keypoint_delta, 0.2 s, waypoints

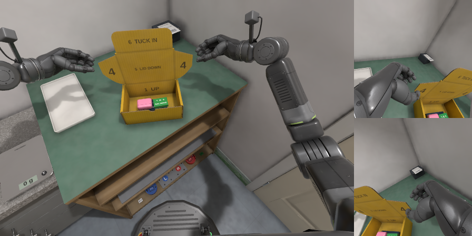R 78 341 511, -87 50 3, 3 0 100, 32, tips 15 24 125, 21 70 126, 4 70 125, -12 70 122, -28 73 109. L -294 341 459, 83 50 26, 30 -1 -95, 31, tips 15 -24 124, 21 -69 126, 4 -70 125, -12 -71 122, -28 -73 109. Base. Head -2 52. Camera 1365, -1 82 58, 100 1 0

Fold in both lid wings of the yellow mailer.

R496502500499501495499501504t500500500i500500500m500500500r500501500l500500500 L504502500500501497498501505t500500500i500500500m500500500r500500500l500500500
